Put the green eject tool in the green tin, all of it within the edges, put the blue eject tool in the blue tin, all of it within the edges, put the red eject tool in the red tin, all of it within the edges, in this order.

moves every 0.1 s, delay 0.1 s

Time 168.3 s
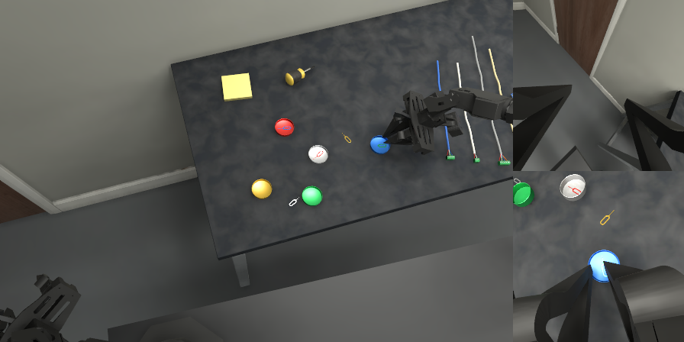C567 R579742374451587500497499600015 L401687274445564553564491577066

R492505506
R493501504502501501500
R493496503
hold
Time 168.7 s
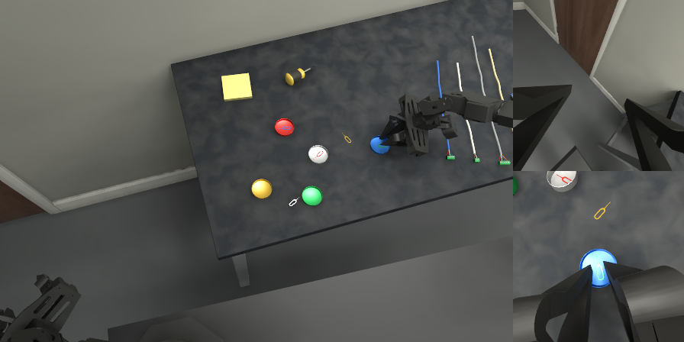C567 R579746375452588501498498600015 L401687274445564553564491577066

hold
hold
R498497503501501503500
R502502503501501504500
R503504502500501504500
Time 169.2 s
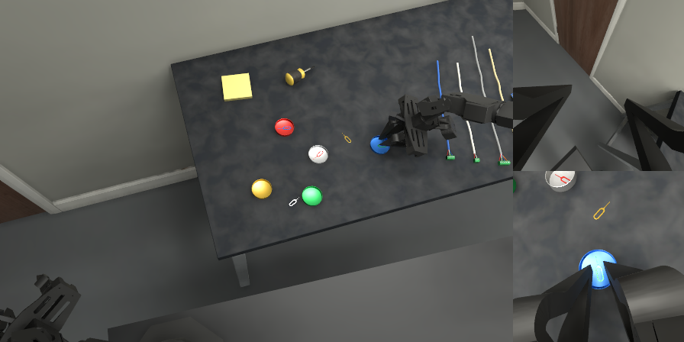C567 R578747375451587501498498600015 L401687274445564553564491577066

R504503503
hold
R500496503501501502500
hold
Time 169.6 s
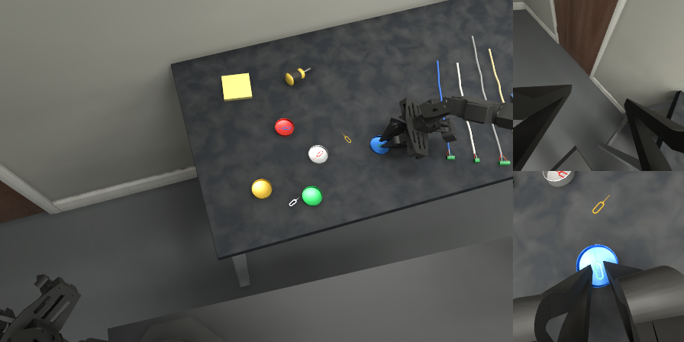C567 R580749375450586501499499600015 L401687274445564553564491577066

hold
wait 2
R499494503501501502500
R499494503502501503500
R500496503
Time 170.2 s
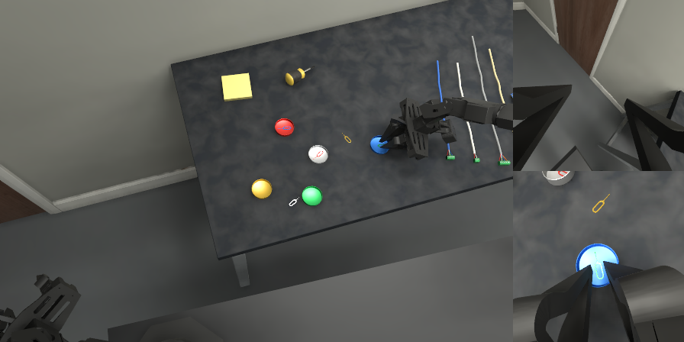C567 R580749375449586501499498600015 L401687274445564553564491577066

R500498503501500502500
R503503500500500500500
R505508498499499498500
R506509497
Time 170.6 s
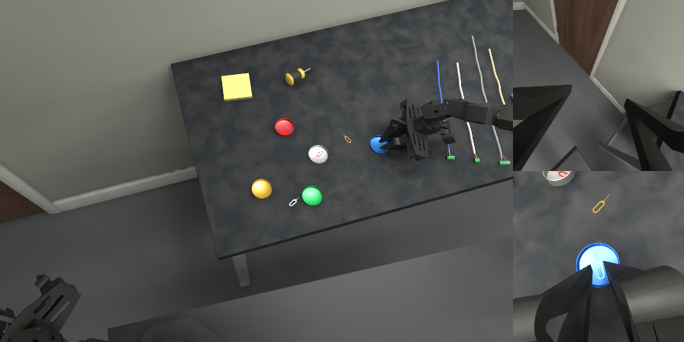C567 R580750375448585501499498600015 L401687274445564553564491577066

R506509497499499498492
hold
hold
hold
hold
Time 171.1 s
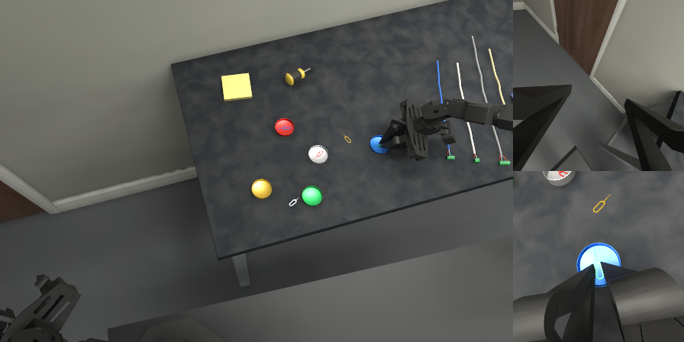C567 R580750375448585501499498600008 L401687274445564553564491577066

R506509498498500498497
hold
hold
R508515496498500501500
R510521493497500504500
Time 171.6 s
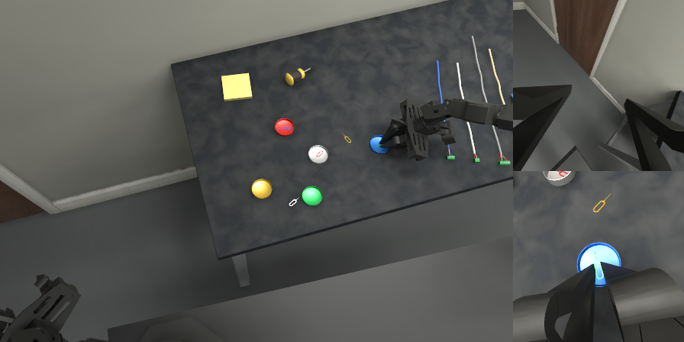C567 R580750375448585501499498600008 L401687274445564553564491577066

R514526491496500506500
R517531489494501505500
R517532489
R516529489495501497500
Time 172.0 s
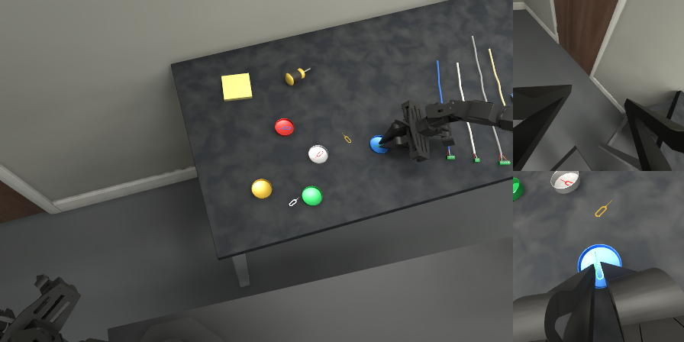C567 R579750375438579501499498600008 L401687274445564553564491577066

R508511495499500492500
R499492501503499489500 L498495500500500502500
R495478503504497489500
R491467503
